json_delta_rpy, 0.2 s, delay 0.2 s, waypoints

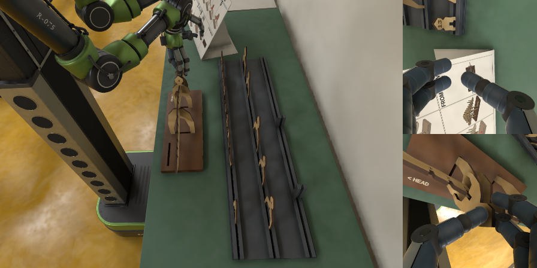R 317 112 181, 7 -43 -90, 60 -70 38, 0, tips 0 11 135, 12 32 147, -12 21 150. L 375 410 137, 50 1 -87, -87 -1 -50, 11, tips 0 -1 140, 12 -29 147, -12 -29 147. Base. Camera 451 -653 810, -6 59 -80, 100 0 -7

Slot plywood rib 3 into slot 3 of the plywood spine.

{"right": {"position": {"x": -0.2, "y": 0.4, "z": -12.7}, "rotation": {"roll": 0.0, "pitch": -0.1, "yaw": 0.0}, "thumb": {"thumb_x": 0.0, "thumb_y": 3.7, "thumb_z": -2.4}, "index": {"index_x": 0.0, "index_y": 0.3, "index_z": 0.2}, "middle": {"middle_x": 0.0, "middle_y": -11.1, "middle_z": -3.1}}, "left": {"position": {"x": 0.0, "y": 0.1, "z": 0.0}, "rotation": {"roll": 0.1, "pitch": 0.0, "yaw": -0.5}, "thumb": {"thumb_x": 0.0, "thumb_y": -0.1, "thumb_z": 0.0}, "index": {"index_x": 0.0, "index_y": 0.1, "index_z": 0.4}, "middle": {"middle_x": 0.0, "middle_y": -0.4, "middle_z": 0.3}}, "base": {"forward": 0.3, "left": -0.4, "turn_left": 0.0}}
